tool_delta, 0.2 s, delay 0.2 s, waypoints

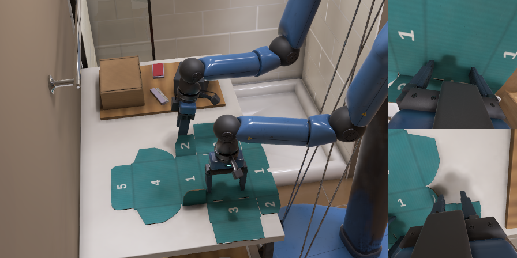R -73 1148 1371, -18 98 -2, -12 0 99, 40. L 59 1192 1151, -1 100 0, 99 1 12, 88. Base. Camera 2057, -2 64 77, 100 3 0

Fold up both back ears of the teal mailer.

R501450496500495498501 L500501510503500500501 B500500500
